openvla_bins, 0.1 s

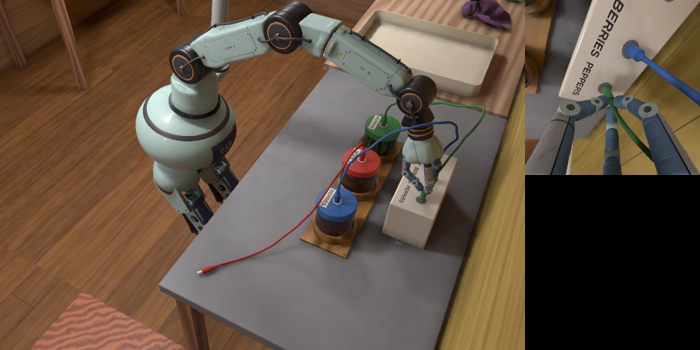R 411 29 1274, 25 83 50, 84 7 -53, 7, tips 0 -14 146, 9 5 147, -9 4 147. Base. Camera 1106, 0 -70 -71

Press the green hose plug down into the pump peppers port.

128 128 128 128 128 128 32 128 135 123 120 123 119 136 123 119 128 128 128
